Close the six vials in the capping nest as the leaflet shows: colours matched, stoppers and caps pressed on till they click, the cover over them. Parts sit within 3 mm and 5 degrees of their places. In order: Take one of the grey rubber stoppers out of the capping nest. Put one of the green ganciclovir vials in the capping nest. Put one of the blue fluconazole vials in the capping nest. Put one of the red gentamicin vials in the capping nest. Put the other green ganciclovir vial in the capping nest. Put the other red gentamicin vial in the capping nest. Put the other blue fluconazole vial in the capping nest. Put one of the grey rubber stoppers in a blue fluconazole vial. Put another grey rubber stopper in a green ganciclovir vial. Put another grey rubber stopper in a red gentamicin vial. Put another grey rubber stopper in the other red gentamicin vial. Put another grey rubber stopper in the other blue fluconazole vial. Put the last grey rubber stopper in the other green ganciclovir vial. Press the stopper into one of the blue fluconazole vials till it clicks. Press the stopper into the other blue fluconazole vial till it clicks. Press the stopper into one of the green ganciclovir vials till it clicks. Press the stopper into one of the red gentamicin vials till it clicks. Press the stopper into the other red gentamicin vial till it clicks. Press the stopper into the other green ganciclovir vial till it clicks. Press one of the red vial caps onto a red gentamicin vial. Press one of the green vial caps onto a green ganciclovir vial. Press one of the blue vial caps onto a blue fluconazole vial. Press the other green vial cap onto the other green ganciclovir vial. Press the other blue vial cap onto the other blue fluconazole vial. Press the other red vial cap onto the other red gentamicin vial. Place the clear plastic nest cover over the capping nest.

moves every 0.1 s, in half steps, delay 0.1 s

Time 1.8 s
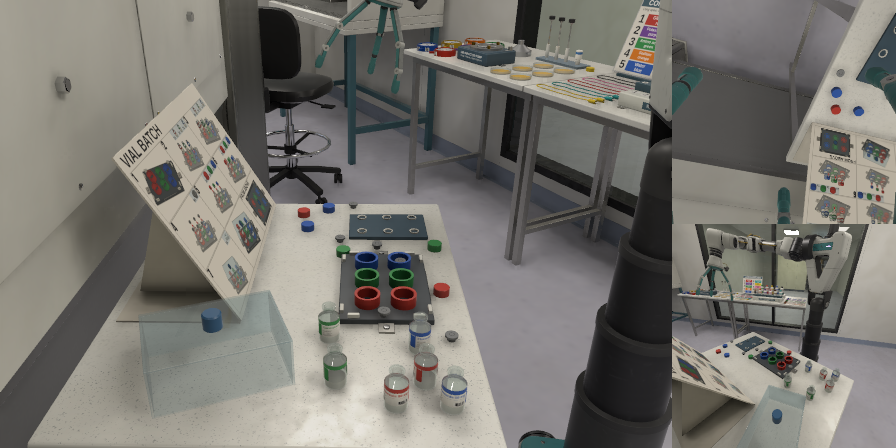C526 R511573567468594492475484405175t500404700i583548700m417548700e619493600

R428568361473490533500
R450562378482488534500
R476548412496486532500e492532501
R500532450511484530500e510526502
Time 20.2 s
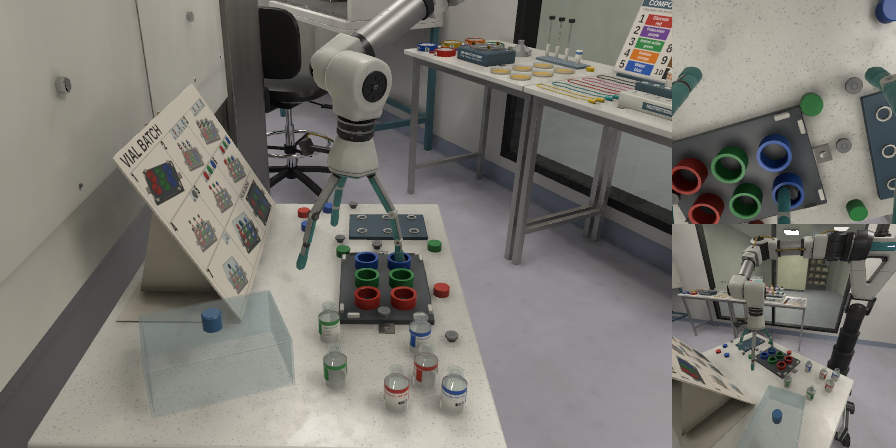C526 R504624477492600502575505566175t500403700i583548700m418548700e570508526

hold
R503496497
R502494495
R501494491
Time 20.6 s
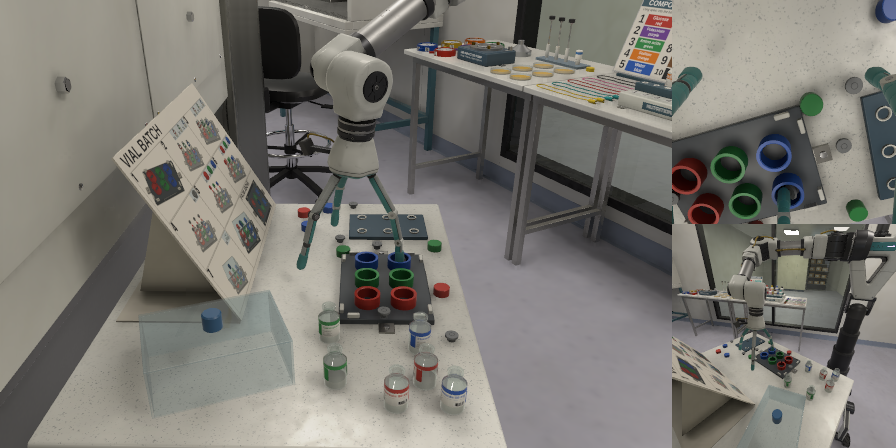C526 R504624477492600502575505566175t500403700i583548700m416548700e570508526

R500494489
R499498487
hold
hold
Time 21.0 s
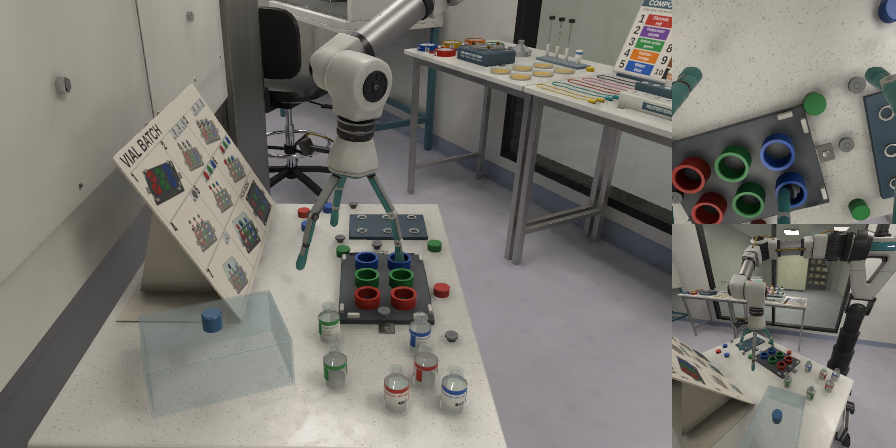C526 R504624476492600502575505566175t500403700i583548700m417549700e569508525

hold
R503490501
R504484505
R506484508
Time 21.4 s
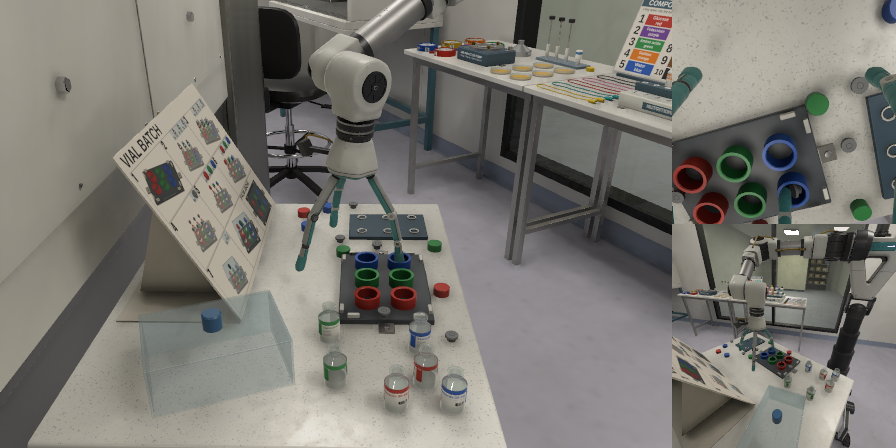C526 R503624476492600502575505566175t500403700i583548700m417549700e569508525

R509488511
R509492511
R507496512
R507496510
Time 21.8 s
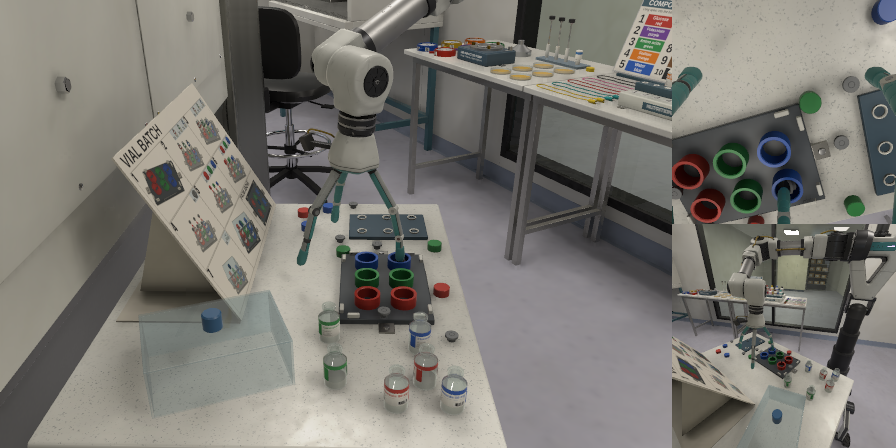C526 R504622478492600502575505566175t500403700i583548700m416548700e571508526

R507498510
R506498508
R505498507
R504496505
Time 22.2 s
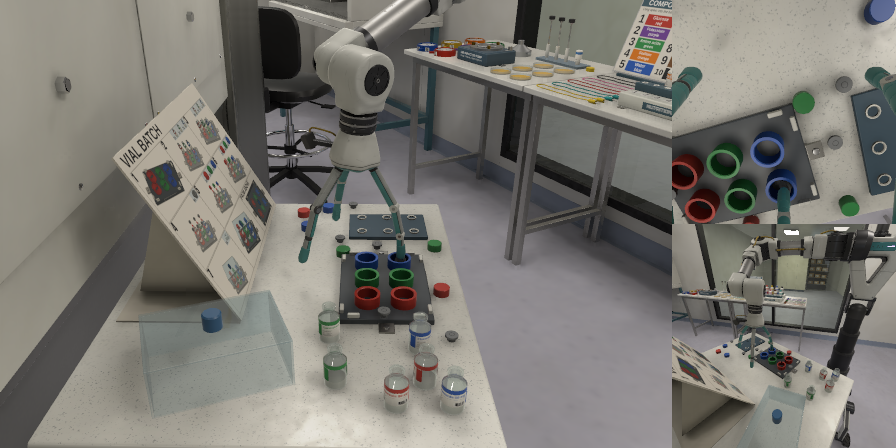C526 R505622480492600502575505566175t500403700i583548700m416548700e573508527

hold
R502494495
R500492489
R497496482
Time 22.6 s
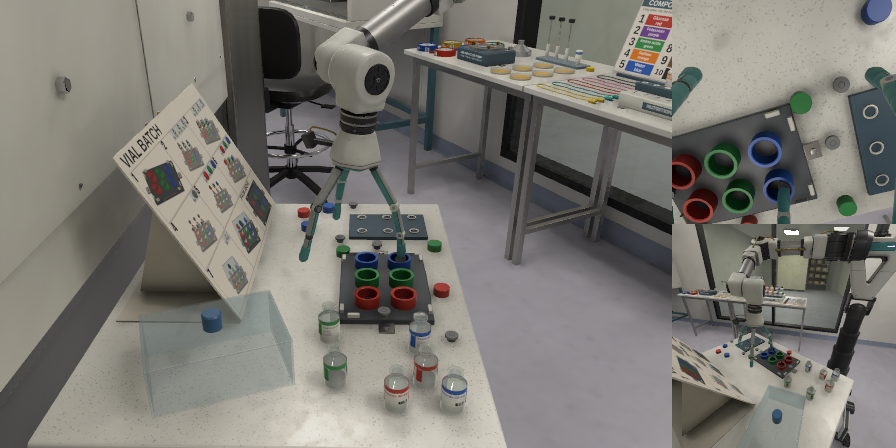C526 R505622480492600502575505566175t500403700i583548700m416548700e573508527

R495500478
R497506477
R498510479
hold
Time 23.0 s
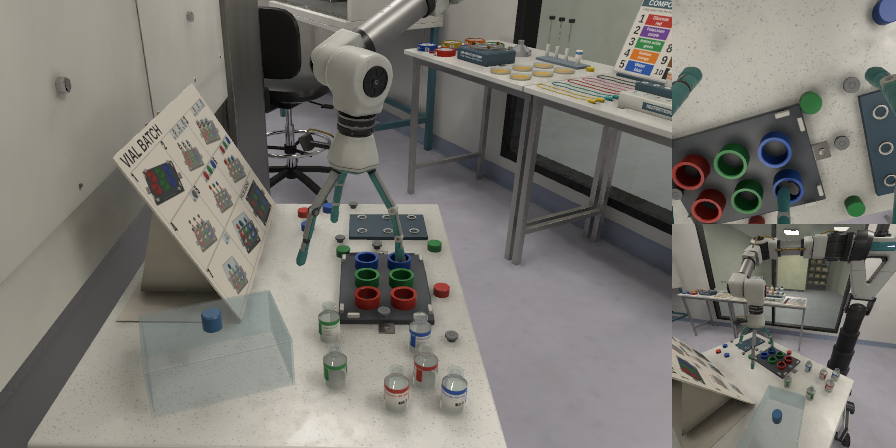C526 R504623477492600502575505566175t500403700i583548700m416548700e570508526

R501504491
hold
hold
hold
R501502497
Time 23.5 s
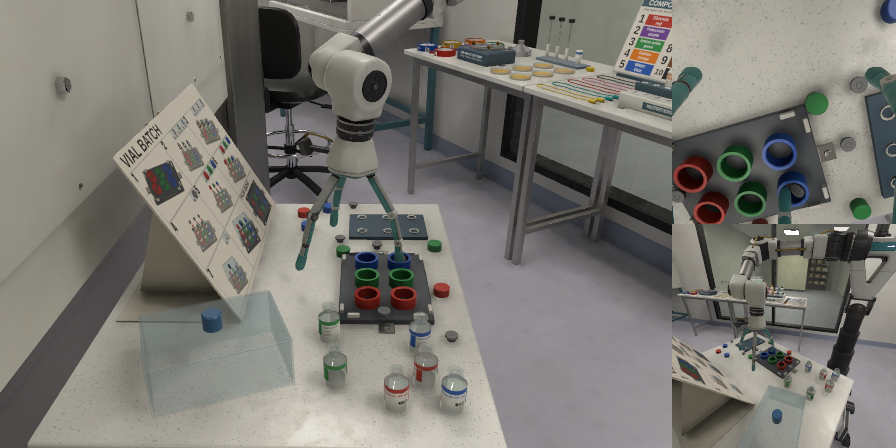C526 R503624476492600502575505566175t500403700i583548700m417549700e569509525

R501508497
R502510499m499498500
R502510499m499498499
R504506498m499497499
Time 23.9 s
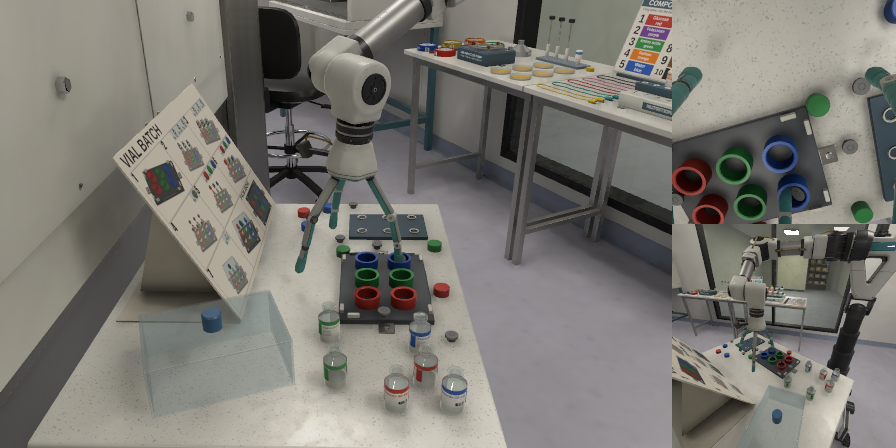C526 R503625476492600502575505566175t500403700i583548700m417550700e569509525

hold
R504500498m498497500
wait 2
R503498503
R504498505m497498500
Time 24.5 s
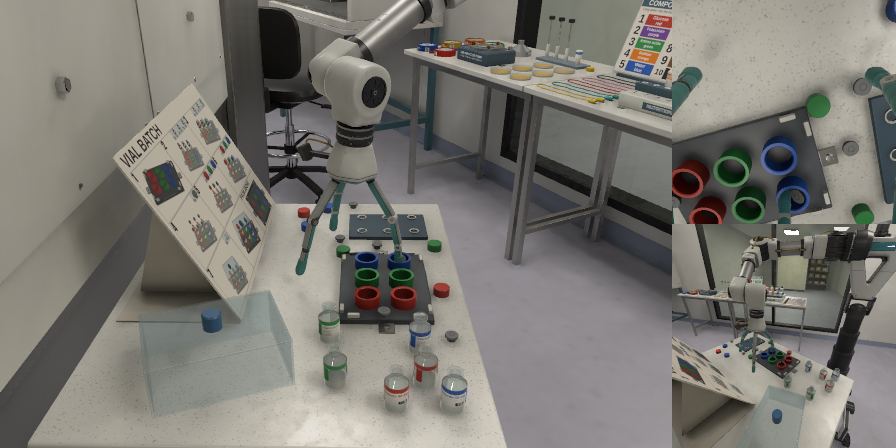C526 R503626476492600502575505566175t500403700i583548700m417548699e568509525

R506498508
hold
R506496504
Rm501501501
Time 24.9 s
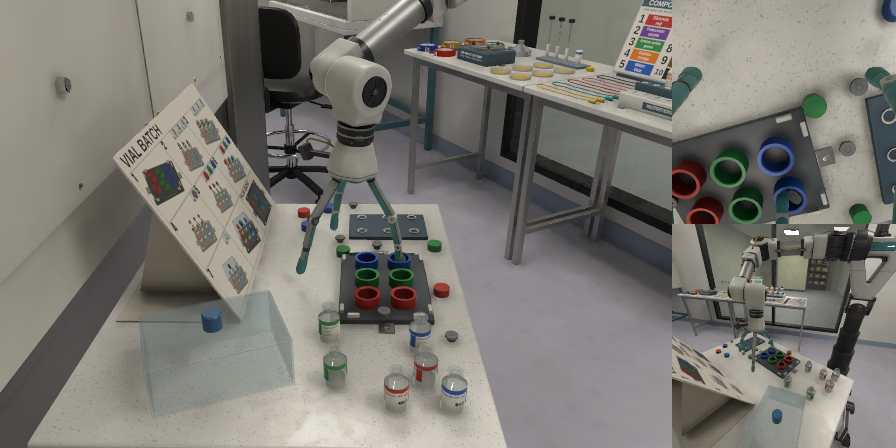C526 R504626477492600502575505566175t500403700i583548700m414546699e569509525

Rm502502501
Rm503502500
R503498501
hold
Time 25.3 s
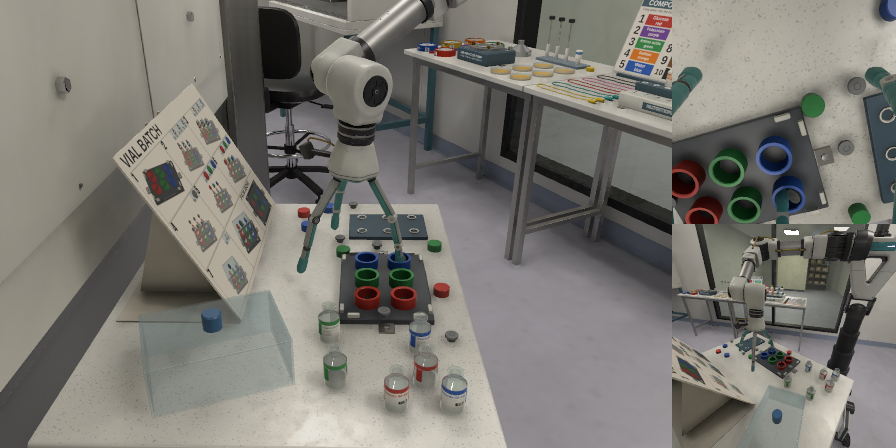C526 R504626477492600502575505566175t500403700i583548700m415547700e570509525

Rm502503500
R503496497506500500500
R503492492514500498500e474494485
R502486488523498499500m502504500
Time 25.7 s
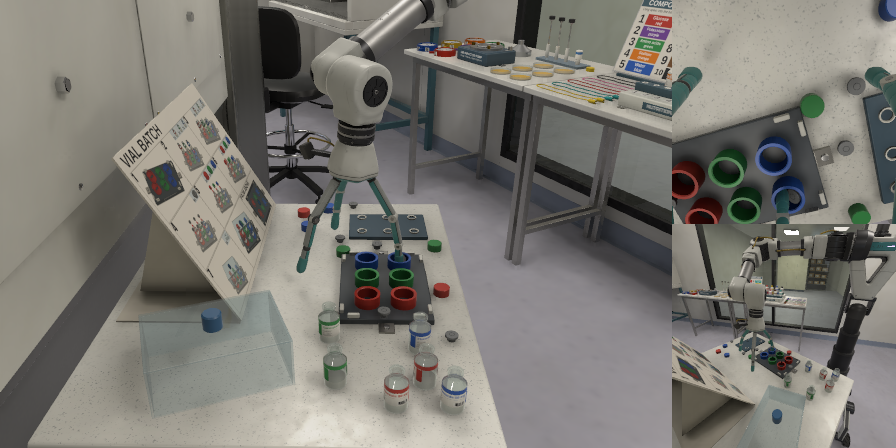C526 R504626477492600503576504565175t500403700i583548700m416547699e568509525

R503484486530498500500m502504500
R504480483538496501500
R505480481542496502500
R502480475549494503500
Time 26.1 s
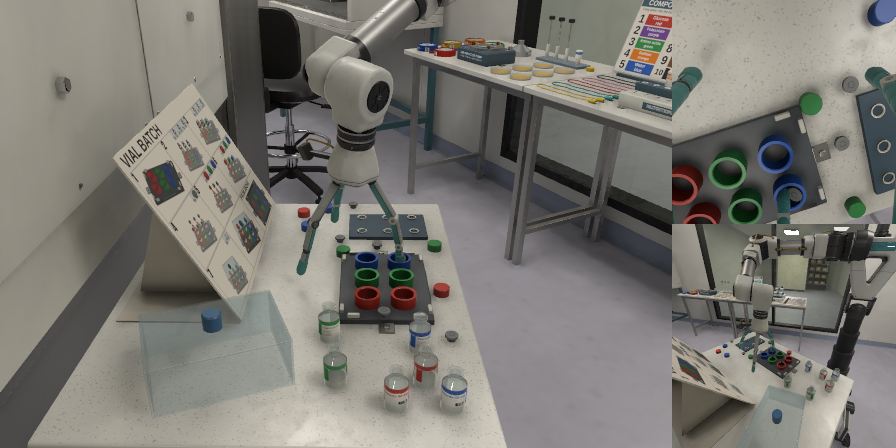C526 R504624477492598516575495566175t500403700i583548700m416548699e563508521

R504480472554492505500
R504482468559490506500m502504500
R505484465561488507500
R506488463563486506500e400512371
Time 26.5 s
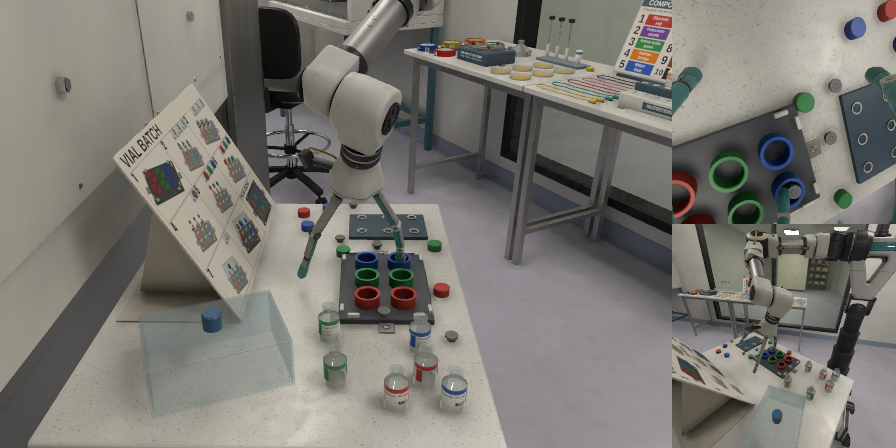C526 R504621474488589545573477564175t500403700i583548700m417547700e546508505

R505492461563484506500
R506496463560482503500m502505500
R506498467553484502500
R506500474546484500500
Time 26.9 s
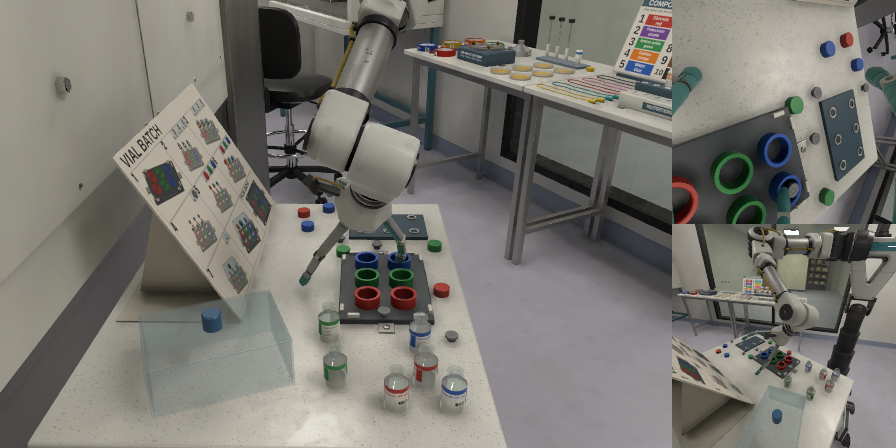C526 R504619470483572567570461560175t500403700i583548700m417547700e535511489

R507502480539486499500m501505499
R507502486530490498500
hold
hold
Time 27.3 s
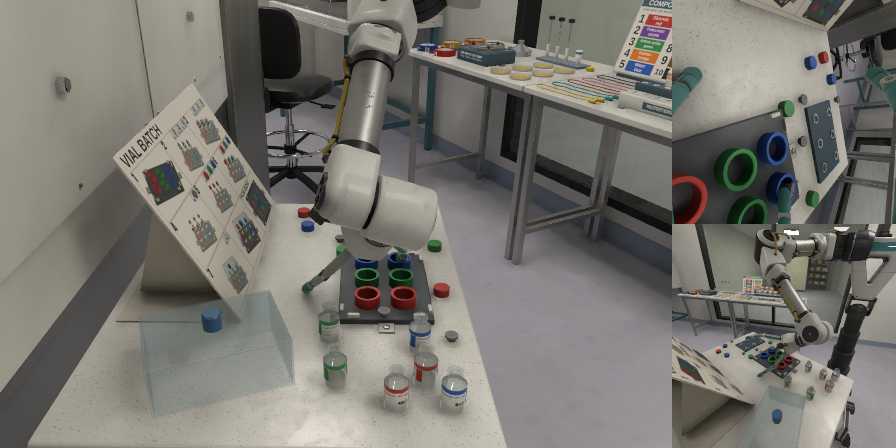C526 R504618467478554581566447554175t500404700i583548700m417550699e528517472

hold
R503502503m500501500
hold
hold
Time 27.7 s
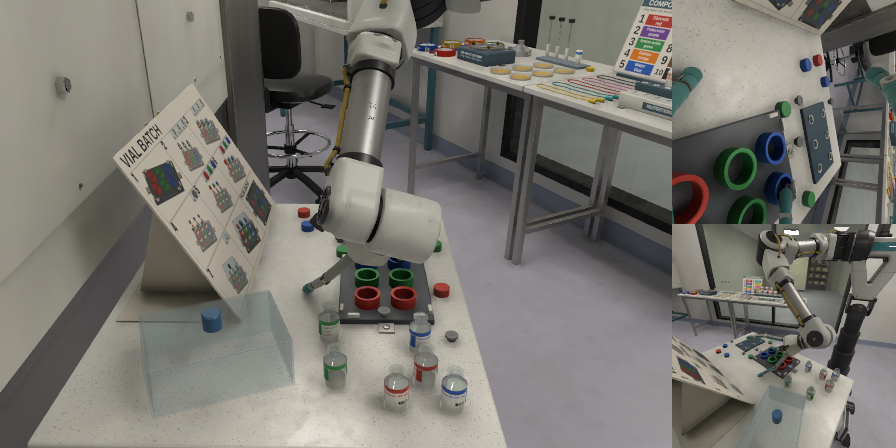C526 R504618467477553582566446553175t500404700i583548700m417550699e528517471

R503498507496498500500m500501500
R505494511490498502500m500500501
R505490513486498504500
R505488517486500502500m500501500
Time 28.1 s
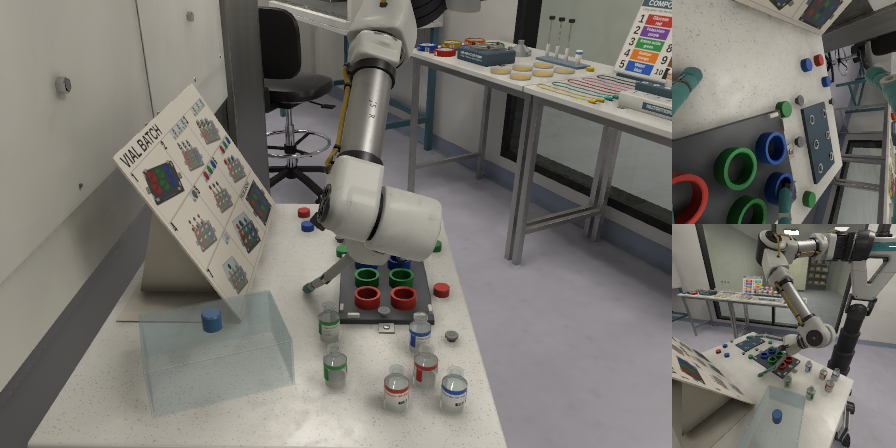C526 R504617467477555581566448554175t500404700i583548700m416548700e529516474

R505486517486500502500
R505486517488500503500m502503500
R506488515490498502500m502503500
R507490512
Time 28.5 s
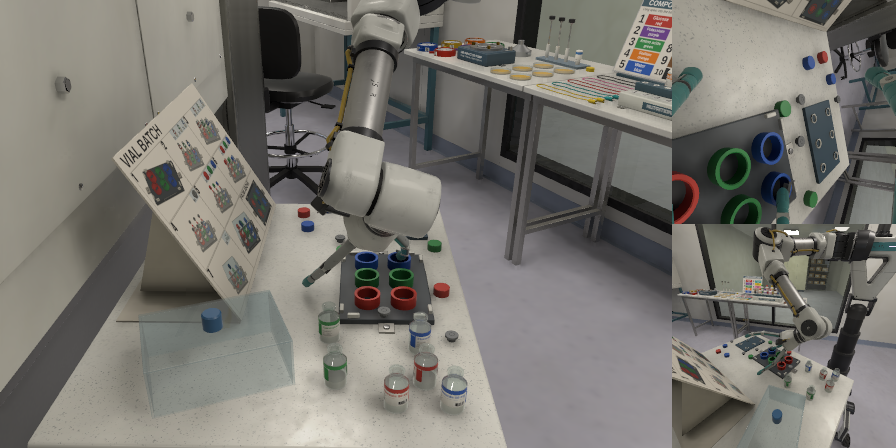C526 R504616469477560577567453557175t500404700i583548700m415547699e531512480

R505492513m503503500
R506494515
R507498517
R508500518
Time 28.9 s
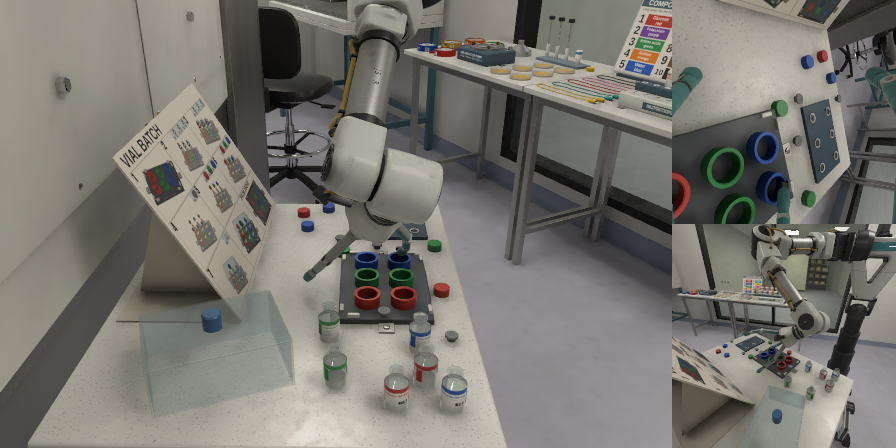C526 R505615470477561576567454558175t500404700i583548700m418550699e532511483

R507498517496500502500m499499501
R505496517493502503500m499497501
R506494515492502501500
Rm500498500
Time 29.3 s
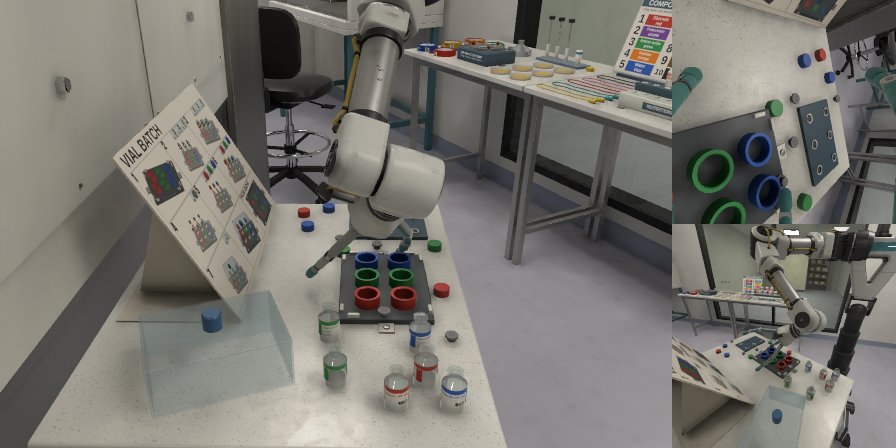C526 R506615473477563574567455559175t500404700i583548700m417549700e534510487

hold
hold
R501498497
hold
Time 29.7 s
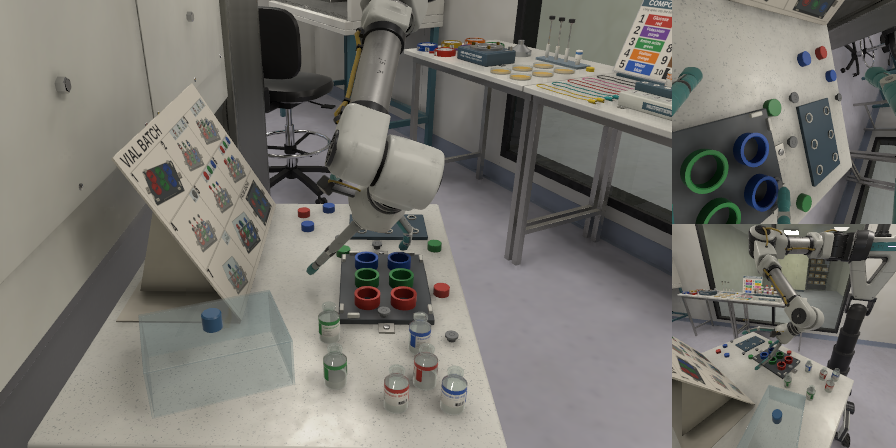C526 R506615474477564573567456560175t500404700i583548700m417548700e534510488

hold
R501490502491502499500
R499478507480506500500
R497468514467510499500
R496462517458514498500
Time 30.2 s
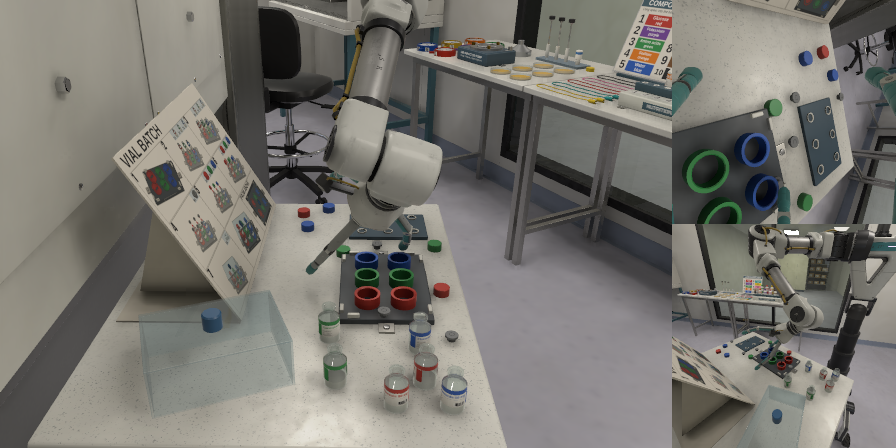C526 R506614474478567571568458560175t500404700i583548700m417548700e536509490

R494466518451514497500
R493468518446514497500
R494476518444512496500
R496480517443510494500
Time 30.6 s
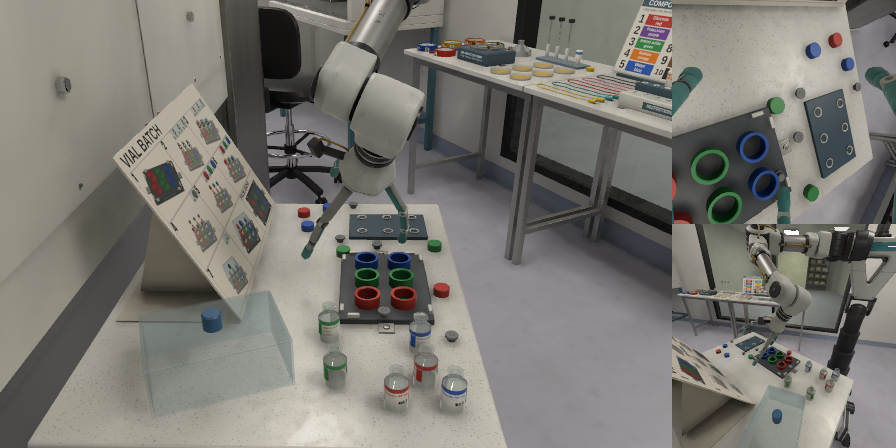C526 R505610476485584551572474564175t500404700i583548700m417548700e551504511

R497486519443508494500
R496490521443506494500
R498496520445504493500
R498502520447504492500
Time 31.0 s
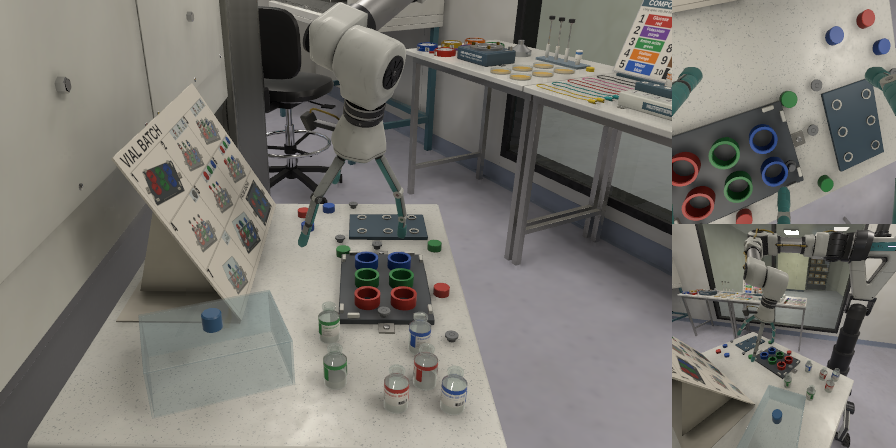C526 R505609477490595528574489566175t500404700i583548700m417548700e563504521

R498506516458502494500
hold
R501500502487500501500
hold
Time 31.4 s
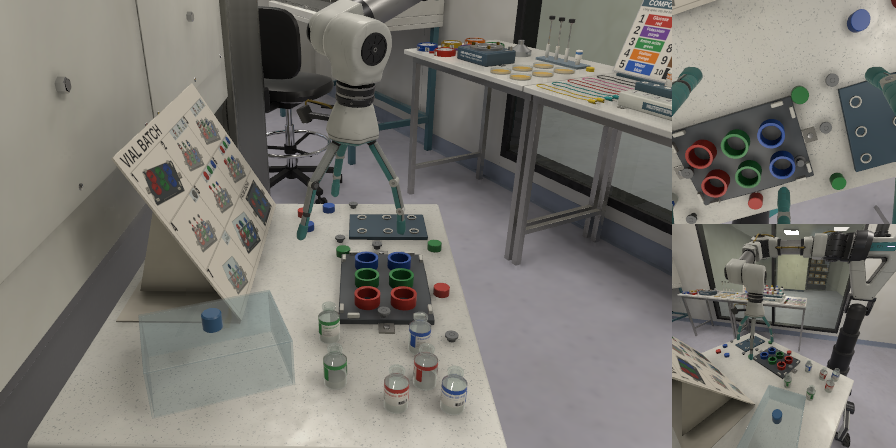C526 R504611479494600504575502566175t500404700i583548700m417548700e574506528

R503496497498500501500
hold
hold
R506498500500502500500t500501500i499500500
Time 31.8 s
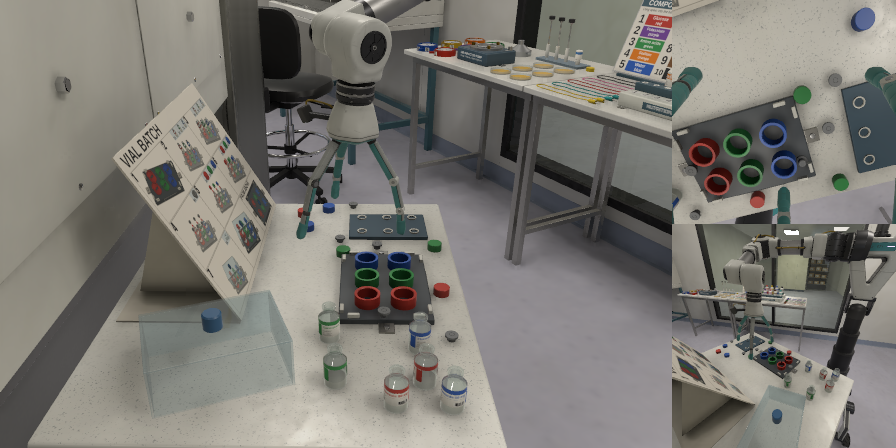C526 R504611479493600502575504566175t500404700i583548700m417548700e575506528

R513498499500504500500t500507500i494497500m505497500
R517498499500506500500t500512500i490494500m510494500
R521498498499508498500t500511499i491495499
R525498498499510498500t500511499i491495499m509495499
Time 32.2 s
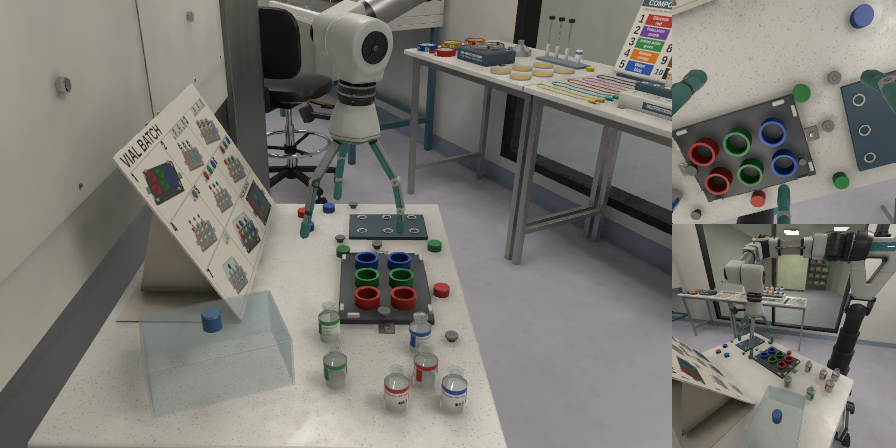C526 R506611479493600502577504564160t500414700i575543700m425543700e576506529

R530500498499514498500t500511500i491495500m509495500
R536502498499516498500t500513500i490494500m509495499
R540504498498518496500t500513500i490494500m510494500
R545508498498520496500t500512500i490494500m510494500
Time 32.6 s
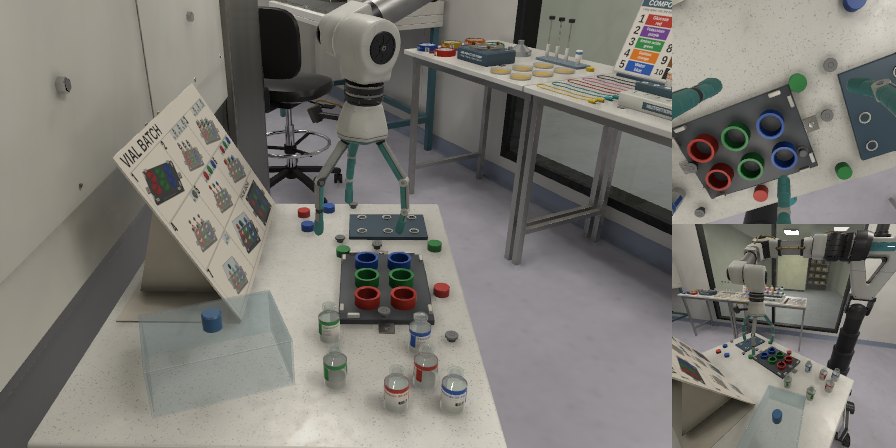C526 R510611479494600502581503558133t500429699i563537700m436537700e578506530

R548510499498522496500t500513500i490494500m511494500
R550514500498522496500t500513500i490494500m510494500
R549516499498522496500t500512500i490494500m510494500
R548518499497522497500t500512500i490494500m511494500
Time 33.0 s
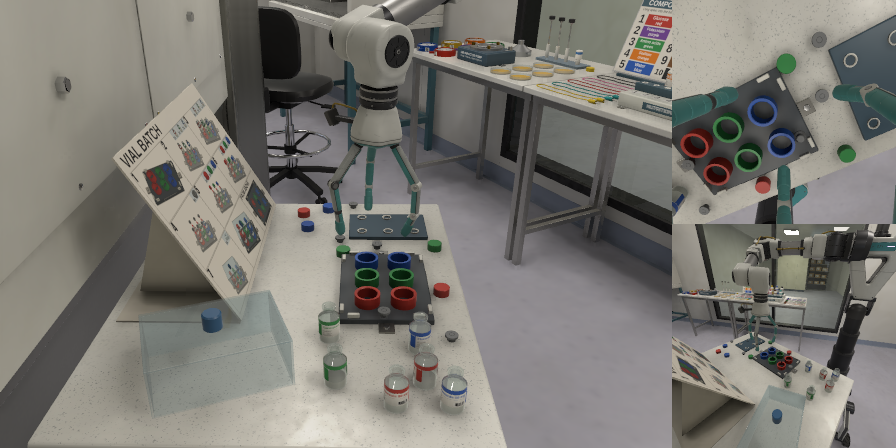C526 R517613479497600502587502549102t500445699i551529699m449529699e582507532

R545518498497522497500t500512500i490494500m511494500
R543518499498520496500t500512500i490494500m510494500
R538516497498518496500t500512500i490494500m510494500
R532514498499514498500t500512500i490494500m510494500
